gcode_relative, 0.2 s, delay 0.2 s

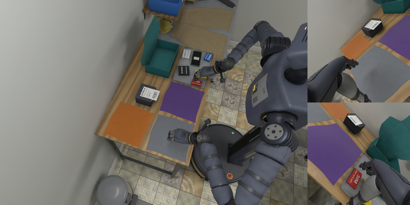R 329 -256 75, -2 -6 -100, 100 5 -2, 96, tips 15 -12 123, 21 106 124, 4 106 125, -13 107 122, -28 104 102. L 410 200 134, 0 0 -100, -97 26 0, 96, tips 15 12 123, 21 -106 124, 4 -106 125, -13 -107 122, -28 -104 102. Base. Camera 462 558 1217, 12 -44 -89, -97 -24 -1

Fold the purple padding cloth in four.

T1 G91 G1 X0.6 Y20.5 Z1.7 A1.0 B-0.4 C2.3 S96.0
